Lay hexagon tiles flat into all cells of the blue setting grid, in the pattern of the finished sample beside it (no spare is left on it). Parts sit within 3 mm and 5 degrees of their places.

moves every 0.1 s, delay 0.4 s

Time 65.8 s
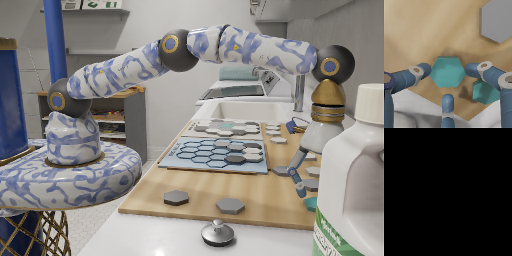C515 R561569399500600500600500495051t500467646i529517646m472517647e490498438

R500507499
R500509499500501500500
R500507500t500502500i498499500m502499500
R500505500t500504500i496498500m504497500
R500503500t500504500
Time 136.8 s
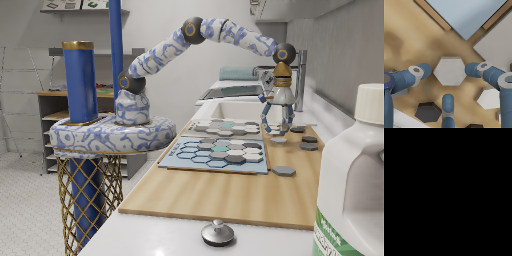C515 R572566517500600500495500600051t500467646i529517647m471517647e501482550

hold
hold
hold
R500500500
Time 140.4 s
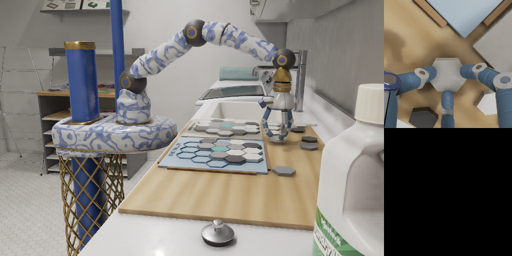C515 R572569517499600500496500600037t500474646i524513646m477513646e502482551

R448498492501505500500t500516493i478488489m522488488
R446500492500505501500t500518492i475487487m525486486
R446500493500506501500t500519491i474486486m526486485
R450499493500506501500
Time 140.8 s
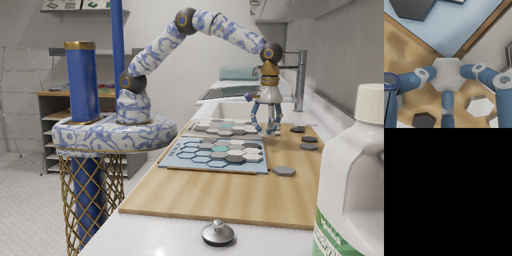C515 R556564515500600500504500600037t500474646i524513646m477513646e491470552

R456500493500506501500
R469502496500505501500
R482504498500503501500
R492503498t500517493i477488488m523487488
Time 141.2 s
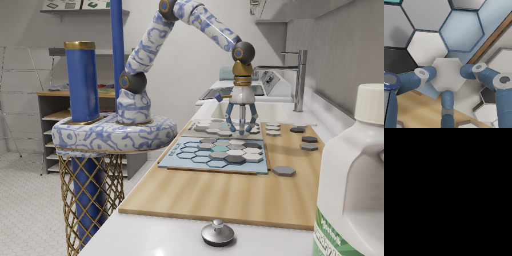C515 R533564512500600500512500599036t500474646i524513646m477513646e477459554

Rt500513495i482490491m519490491
hold
hold
R500500501
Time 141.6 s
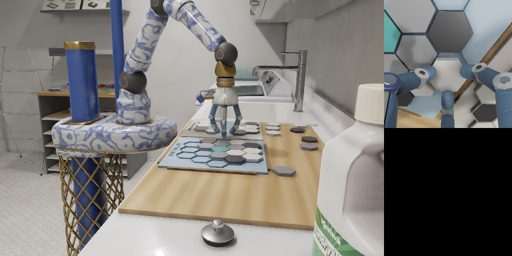C515 R524566511500600500517500599036t500474646i524513646m477513646e473457555

R500500502
R500500503500501500500
R501501503
R500505501
R500508500
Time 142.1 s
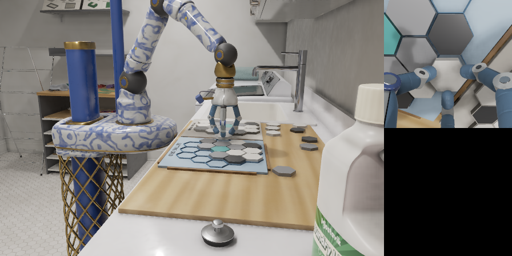C515 R524566512500600500517500599037t500474646i524513646m477513646e473457555

R500507500
R500504500m518490491
Rt500508497i487493494m513493494
Rt500499499i497499498m503499498
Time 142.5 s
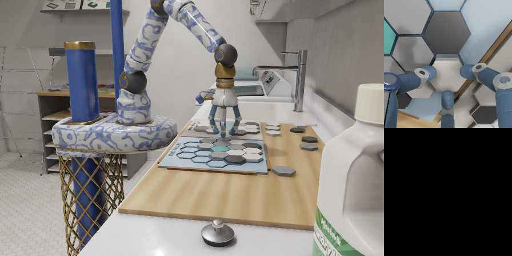C515 R524567512499600500518500598037t500474646i524513646m477513646e474457555

Rt500493501i504503500m495503500
Rt500492501i505504501m494505501
Ri506504501m493505501
Rt500498501i503502501m497502501
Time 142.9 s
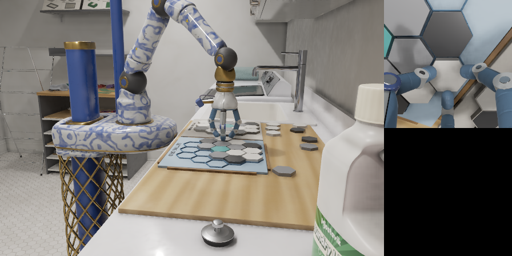C515 R524569512499600500518500598037t500474646i524513646m477512646e474458555

hold
hold
hold
hold
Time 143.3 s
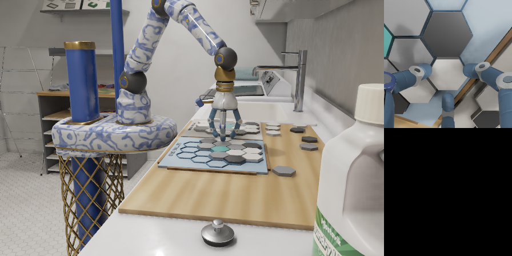C515 R524569512500600500518500598050t500467647i528516647m472517647e474458555

R500496500
R501491501
R505486504501504499500
R511484507501508499500
R521488513500510500500
R531494520500512501500
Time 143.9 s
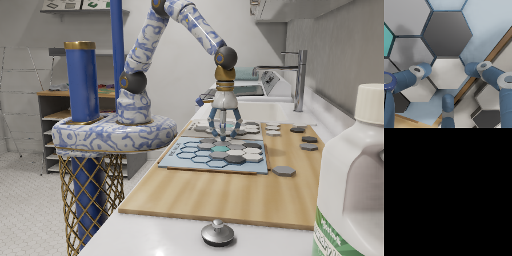C515 R524567512500600500518500598050t500467647i529517647m471517647e473457555

R539498524500513500500
R543500526500513500500e525511511
R544500528500513500500e527514512
R545500528500513499500e526515511
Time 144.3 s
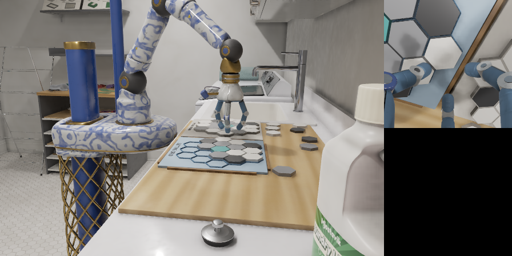C515 R533562518500600500532500595050t500467647i529517647m471516647e476458558

R545503528500513499500
R544506528500513499500
R540508526501513499500
R535509522501513499500
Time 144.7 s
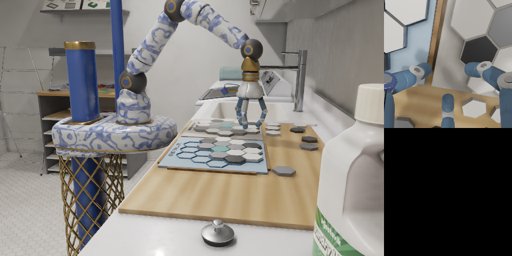C515 R552562529500600500550500586050t500467647i529517647m471516647e487463563

R526510515500511499500
R515510509500507500500
R506505504500504499500
R502502501
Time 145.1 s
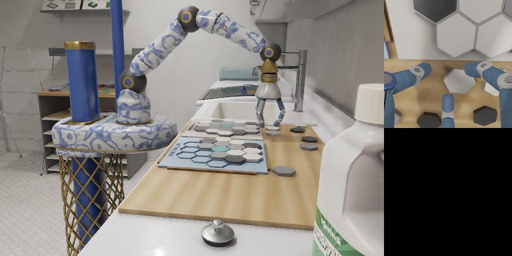C515 R570565540500600500567500575050t500467647i529517647m471516647e499473566

hold
hold
R500503499
R500507499
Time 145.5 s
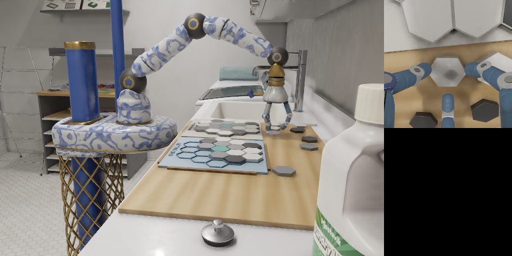C515 R574568542500600500572500570050t500467647i529517647m471516647e502476568

R500509499
R500509500t500504500i497498500m503498500
R500506500t500507500i495497500m505497500
R500503500i495497500m505497500
